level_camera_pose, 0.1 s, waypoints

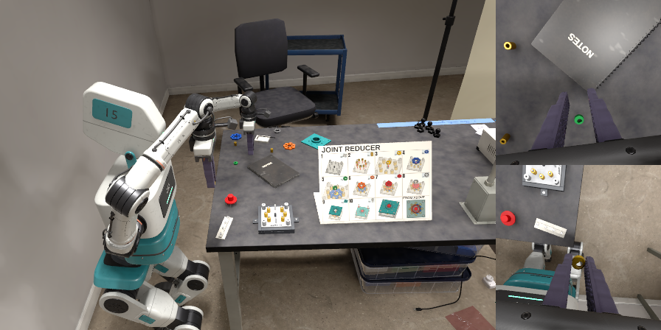R -155 673 879, 0 100 1, -3 1 -100, 20. L -40 904 1407, -1 100 -1, -8 -1 -100, 30. Base. Camera 990, -3 57 82, 100 6 0
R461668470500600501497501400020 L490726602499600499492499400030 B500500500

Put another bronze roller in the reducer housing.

R461668470500600500496500400000 L506730617500600499493499400030
